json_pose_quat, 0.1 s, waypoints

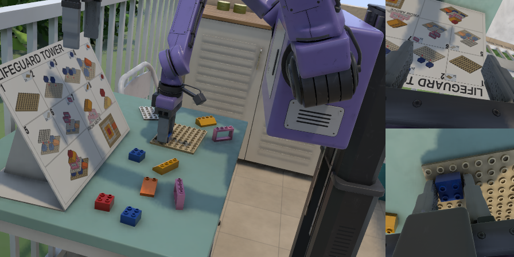R 370 -86 24, 0 0 -100, -14 -99 0, 38. L 521 182 324, 0 0 -100, 0 100 0, 94. Base. Camera 234 955 515, 5 -91 -40, -98 -12 14
{"right": {"position": [0.370, -0.086, 0.024], "rotation": [0.000, -0.997, 0.071, 0.000], "gripper": 0.038}, "left": {"position": [0.521, 0.182, 0.324], "rotation": [0.000, 0.000, 1.000, 0.000], "gripper": 0.094}, "base": [0.000, 0.000, 0.000]}

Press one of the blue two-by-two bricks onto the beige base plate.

{"right": {"rotation": [-0.001, -0.997, 0.078, 0.000], "gripper": 0.053}, "base": [0.001, 0.000, -0.001]}
